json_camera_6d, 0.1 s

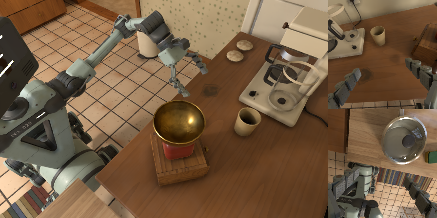R -357 241 356, 2 60 80, -63 63 -46, 116. L 114 -86 709, 62 73 30, -56 68 -48, 116. Camera 1537, -2 -60 -80
{"right": {"position": [-0.357, 0.241, 0.356], "rotation": [0.779, 0.491, -0.390, -0.626, 0.633, -0.456], "gripper": 0.116}, "left": {"position": [0.114, -0.086, 0.709], "rotation": [0.551, -0.123, -0.825, -0.563, 0.676, -0.477], "gripper": 0.116}}

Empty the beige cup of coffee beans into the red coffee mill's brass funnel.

{"right": {"position": [-0.357, 0.242, 0.356], "rotation": [0.779, 0.491, -0.389, -0.626, 0.632, -0.456], "gripper": 0.116}, "left": {"position": [0.156, -0.053, 0.708], "rotation": [0.473, -0.229, -0.851, -0.547, 0.680, -0.487], "gripper": 0.116}}
